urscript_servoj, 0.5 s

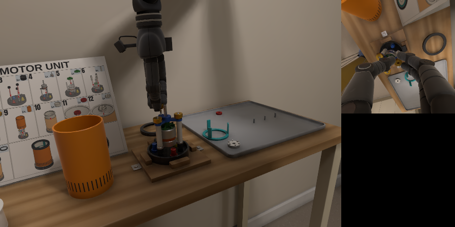R joints 94 26 -114 120 -69 -8 -132, 584 -56 154, -1 0 -100, 70 -71 0, 8, tips 0 -18 176, 15 6 177, -15 18 179. Torso joints 905. Base. Camera 163 308 307, 68 -66 -32, -71 -70 -7
servoj([1.6377, 0.4517, -1.9854, 2.0960, -1.2117, -0.1337, -2.3111])
rq_move(242)
set_thumb([0.000, -0.018, 0.176])
set_index([0.015, 0.006, 0.177])
set_middle([-0.015, 0.018, 0.179])
set_torso([0.905])
set_base([0.000, 0.000, 0.0000])

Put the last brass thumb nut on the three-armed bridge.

servoj([1.6265, 0.4514, -1.9904, 2.0894, -1.2056, -0.1478, -2.3173])
rq_move(255)
set_thumb([0.000, -0.015, 0.175])
set_middle([-0.015, 0.012, 0.176])
set_base([0.000, 0.000, 0.0002])
